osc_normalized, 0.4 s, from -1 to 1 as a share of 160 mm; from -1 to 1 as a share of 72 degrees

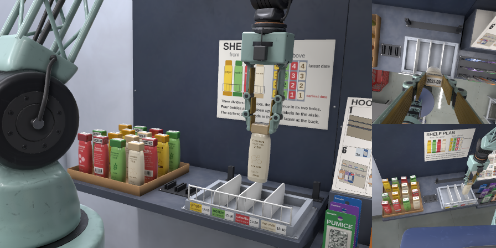R 652 -168 278, 0 2 -100, 0 -100 -2, 48. Base. Camera -309 -500 453, 84 51 -18, 52 -86 2

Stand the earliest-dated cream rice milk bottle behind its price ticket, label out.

[-0.078, -0.364, -0.096, 0.000, 0.000, 0.000, 0.52, 0.000, 0.000, 0.000]
